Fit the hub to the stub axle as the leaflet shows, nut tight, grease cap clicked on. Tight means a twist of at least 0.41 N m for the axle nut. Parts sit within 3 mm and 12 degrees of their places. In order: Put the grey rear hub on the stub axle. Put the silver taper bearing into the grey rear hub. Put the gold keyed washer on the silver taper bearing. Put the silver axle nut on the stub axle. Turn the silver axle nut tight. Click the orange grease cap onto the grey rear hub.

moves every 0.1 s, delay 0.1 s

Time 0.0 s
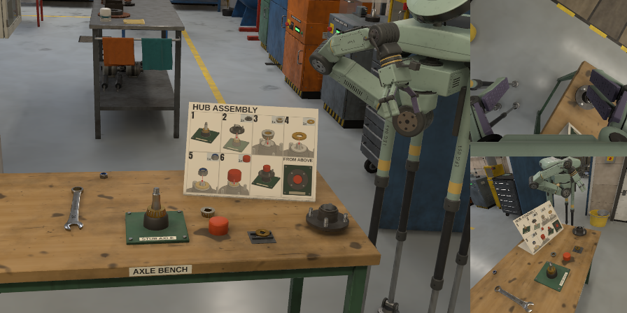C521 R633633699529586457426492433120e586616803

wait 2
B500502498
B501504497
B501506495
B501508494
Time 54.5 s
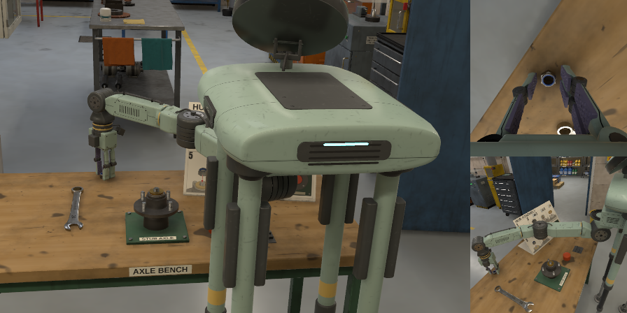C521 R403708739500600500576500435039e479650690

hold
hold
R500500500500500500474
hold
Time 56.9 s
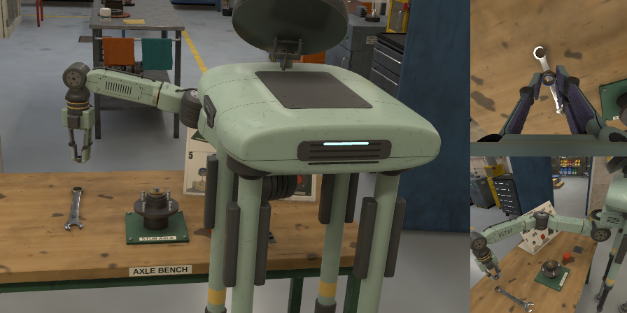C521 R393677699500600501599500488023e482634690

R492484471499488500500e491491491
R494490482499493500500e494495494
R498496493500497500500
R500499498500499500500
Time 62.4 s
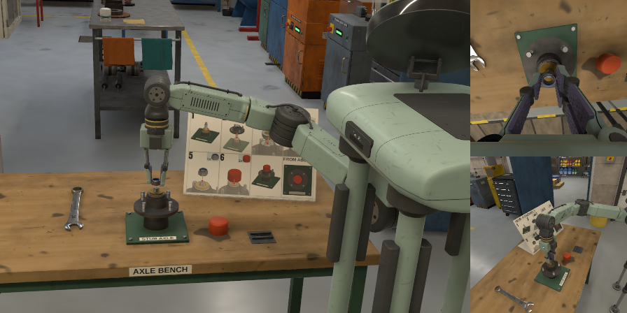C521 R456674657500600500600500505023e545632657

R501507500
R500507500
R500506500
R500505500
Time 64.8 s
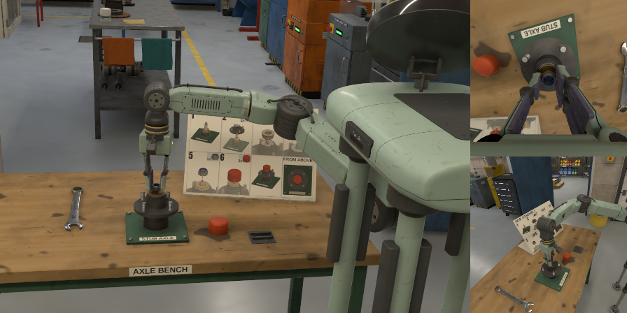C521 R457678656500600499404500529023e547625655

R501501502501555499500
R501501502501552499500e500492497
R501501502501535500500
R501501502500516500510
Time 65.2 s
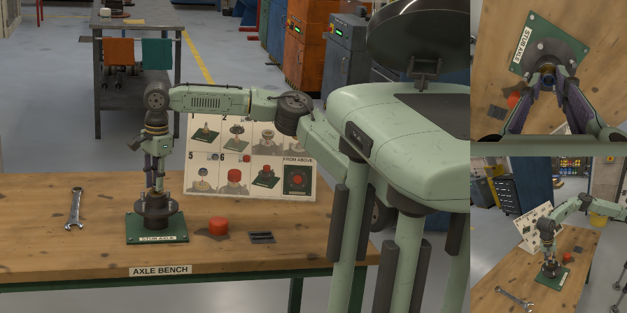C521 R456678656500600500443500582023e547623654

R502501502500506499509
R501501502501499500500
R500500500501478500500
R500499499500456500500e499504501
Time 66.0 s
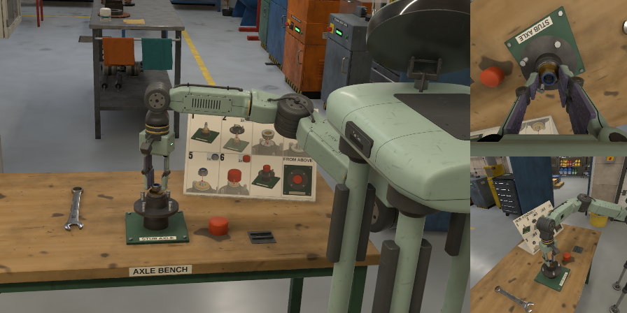C521 R457678657500600500402500519032e547625655

R500501500500444499500
R500500500500444500500e497504501
R500500500500445500500
R500499500500445500500
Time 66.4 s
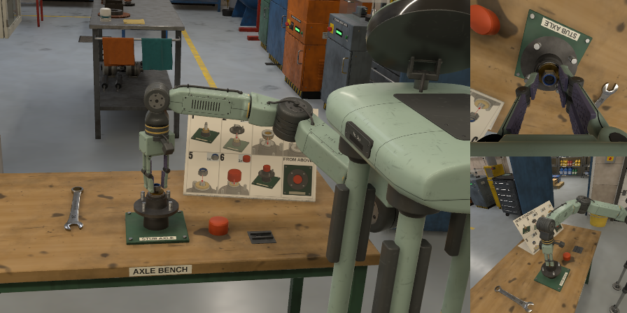C521 R457678657500600500427500432032e547628657

R500500500500445500500e498504501
R500500500500444500500
R500500500500443500500
R500501500500444499500e499504501
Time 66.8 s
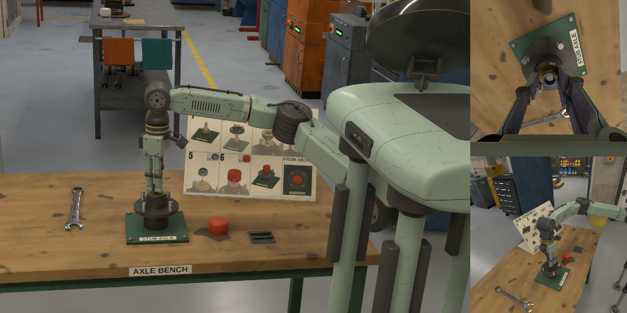C521 R457678657500600500501500400032e546631657

R500500500500443500500
R500500500500443500500e498502500
R500500500500444500500
R500500500500444500500
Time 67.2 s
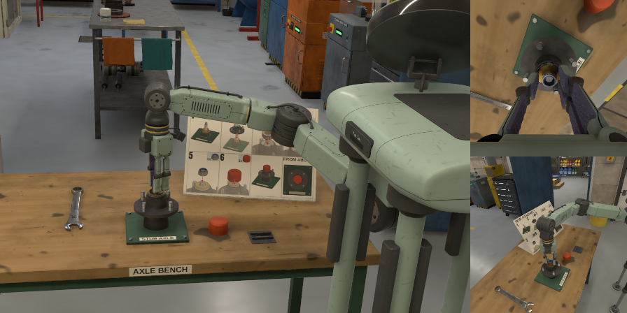C521 R457678657500600500575500434032e546632657

R500500500500443500500e499503501
R500500500500443500500
R500500500500444500500e499502500
R500500500500445500500
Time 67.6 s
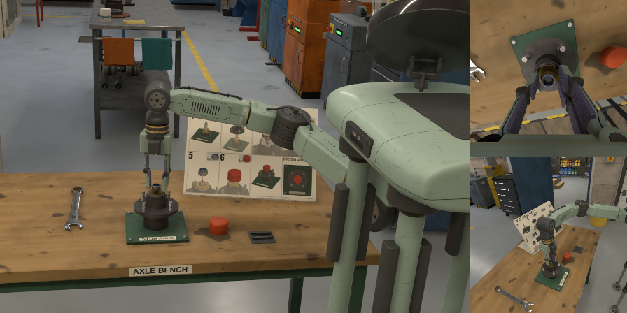C521 R457678657500600500600500501032e546634658

R500500500500444500500e498501500
R500500499500445500500
R500500500500456500500
R500500500500469500481
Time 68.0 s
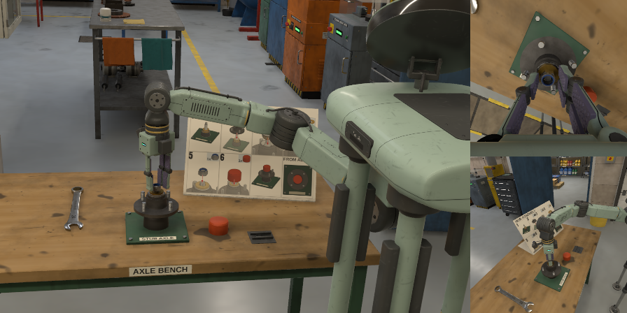C521 R457678657500600500564500577032e545635658

R500500500500483500500
R500500500500493500500
R500500500
hold
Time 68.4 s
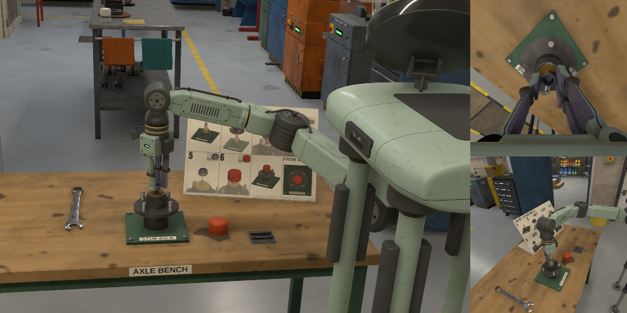C521 R457678656500600500550500586024e545636658

hold
hold
hold
R501500501500523500500e501495500
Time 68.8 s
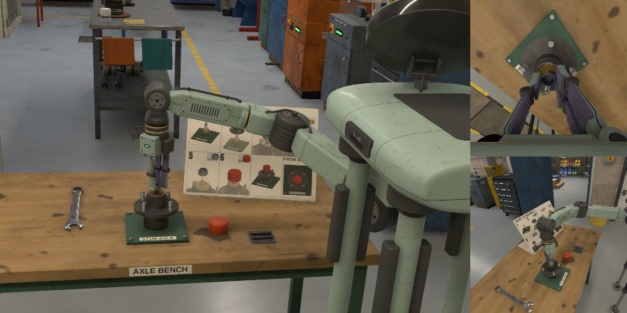C521 R457678656500600500550500586023e545636658

R501500501500547500500
R501500501500556500500
R501500501500557499500e500496499
R501500501500558499500
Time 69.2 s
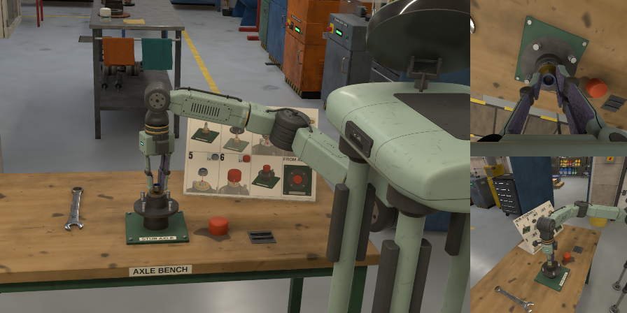C521 R457678656500600500592500539023e545635658

R501500501501557500500e500494499
R501500501501557500500
R501500501500557500500e501495500
R500500501500557500500
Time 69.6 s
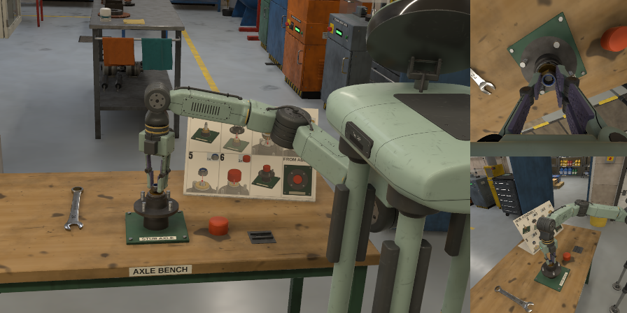C521 R457678656500600500590500457023e546633658

R500500501500556500500e500495499
R500500501500557500500
R501500501500557500500e501493499
R500500501500557500500
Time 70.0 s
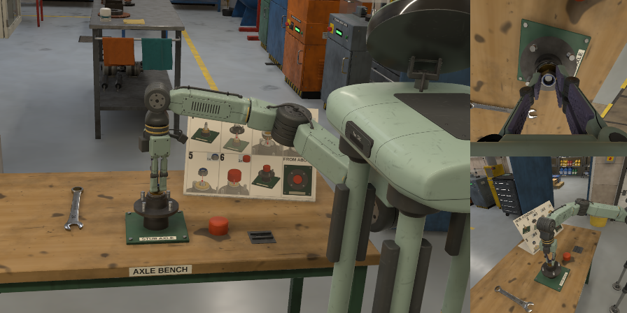C521 R457678656500600500529500404023e546632657

R500500501500557500500
R500500501500557500500e500494499
R500500502500557500500
R500500502500556500500e500494498
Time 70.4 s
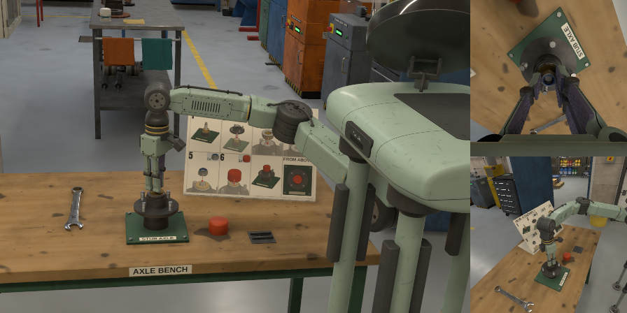C521 R457679656500600500439500421023e546629657

R500500502500555500500
R500500502501557500500e500493498
R500500502501556500500
R501500502500557500500e500492498
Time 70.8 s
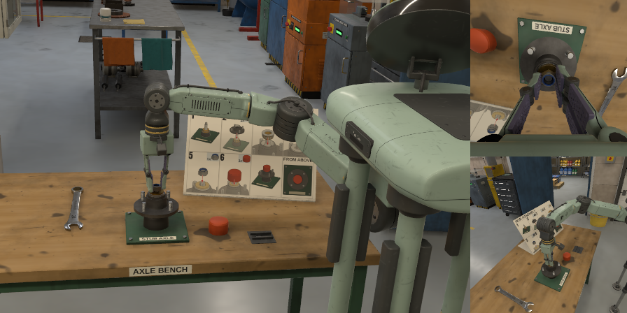C521 R457679656500600500402500482023e546627656

R501500502500556500500
R501500502501555499500e500492497
R501500502501554499500
R501500502501544500500
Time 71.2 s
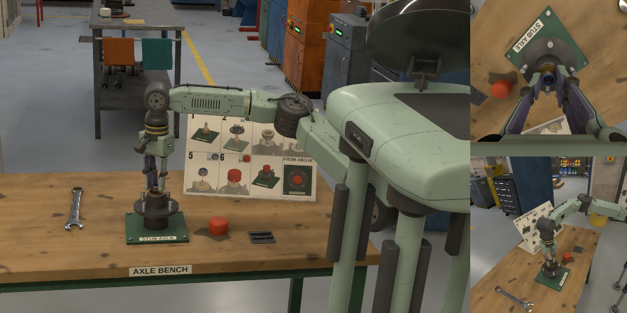C521 R457679656500600500427500568023e547624655

R501500502500530500510e501494498
R501500502500517500509
R501500501501503499500
R500500500501479499500
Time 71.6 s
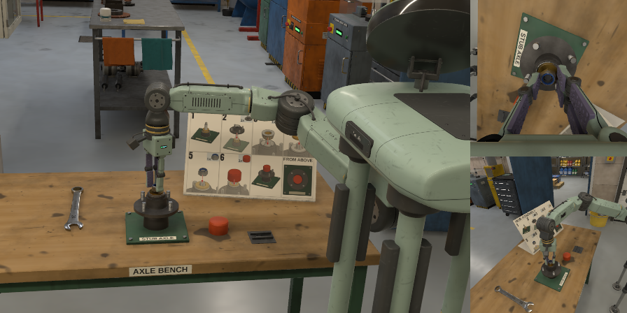C521 R457679657500600500449500586030e547622655

R499500499500456500500
R500500500500446500500e500506503
R500500500500444500500
R500500500500443500500e499505502
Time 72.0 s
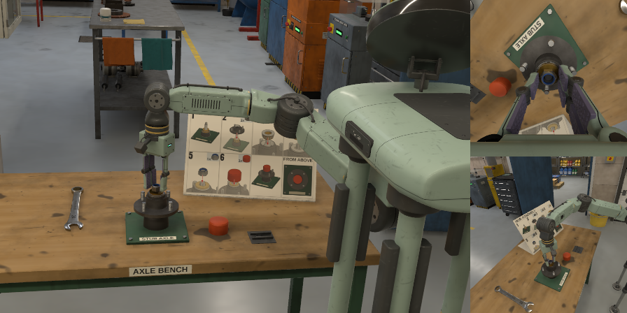C521 R457679657500600500408500540032e547624655

R500501500499443500500
R500500500500443500500e498504501
R500500500500445500500
R500499500500444500500
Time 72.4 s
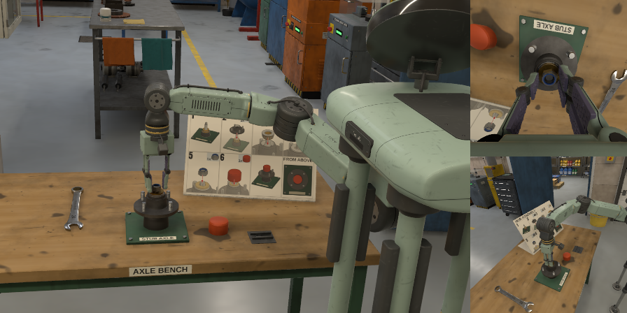C521 R457679657500600500409500458032e547627656

R500500500500443500500e499505502
R500501500500444500500
R500500500500445500500e499504501
R500500500500444499500
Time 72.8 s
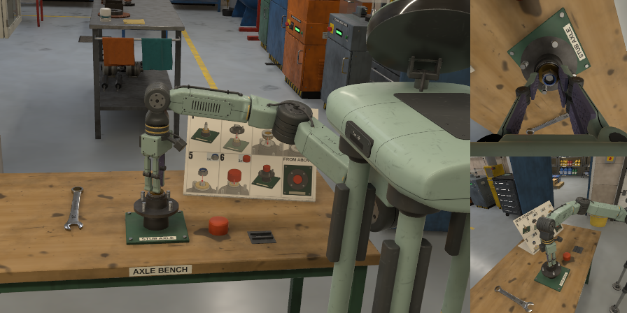C521 R457679656500600500480500402032e546630657

R500500500500443500500e499503500
R500500500500444500500
R500500500500445500500
R500500500500445500500e499503501
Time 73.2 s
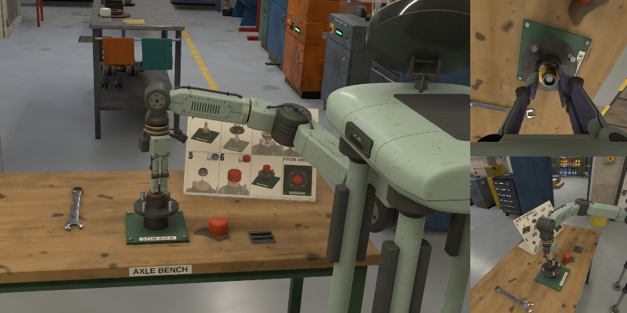C521 R457678657500600500552500414032e546632657

R500501500500444500500
R500500500500443500500e500502501
R500500500500444500500
R500500500500444500500
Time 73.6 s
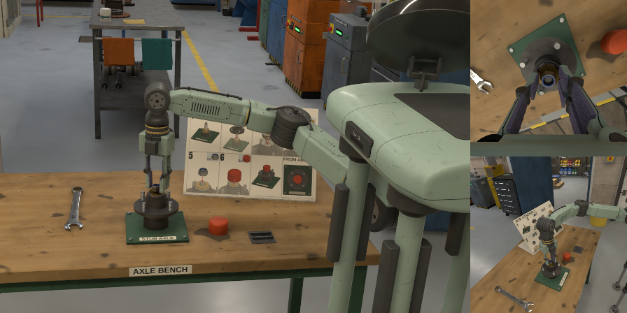C521 R457678657500600500600500491032e546634658

R500500500500444500500e498502500
R500500500500444500500
R500499500500447500500e499501500
R500500500500456500500
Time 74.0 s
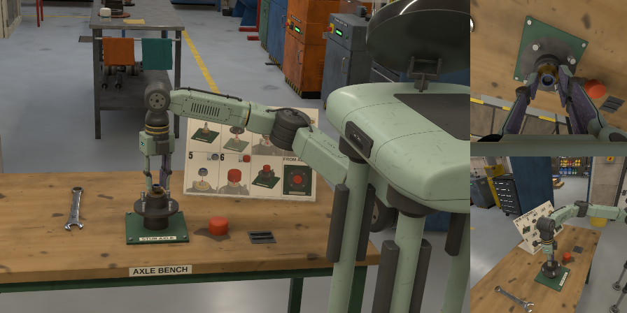C521 R457679657500600500575500567032e545635658

R500500500500469500481
R500501500500483500500
R500500500500493500500
R500500500
